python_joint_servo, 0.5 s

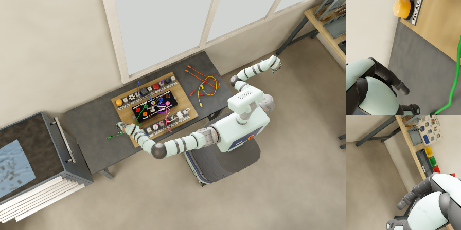R joints 68 4 65 132 -36 -122 8, 270 -519 1059, -25 -4 -97, 17 -99 0, 11, tips 13 23 104, 13 55 105, 5 37 62. L joints 31 104 -61 87 53 -25 40, 424 690 900, -1 52 -85, -100 -4 0, 10, tips 13 -23 104, 12 -55 105, 6 -37 62. Torso joints 243. Base. Camera -150 704 2694, 26 -22 -94, -47 -88 7
right.servo_j([1.194, 0.078, 1.140, 2.310, -0.630, -2.123, 0.148])
right.gripper.move(0.011)
right.move_thumb(0.013, 0.023, 0.104)
right.move_index(0.013, 0.055, 0.105)
right.move_middle(0.005, 0.037, 0.062)
left.servo_j([0.544, 1.823, -1.069, 1.527, 0.927, -0.428, 0.707])
left.gripper.move(0.010)
left.move_thumb(0.013, -0.023, 0.104)
left.move_index(0.012, -0.055, 0.105)
left.move_middle(0.006, -0.037, 0.062)
torso.move(0.243)
base.move(0.000, 0.000, 0.000)

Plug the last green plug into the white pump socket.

right.servo_j([1.194, 0.079, 1.141, 2.310, -0.629, -2.123, 0.147])
right.move_index(0.013, 0.056, 0.105)
left.servo_j([0.560, 1.857, -1.065, 1.547, 0.974, -0.445, 0.671])
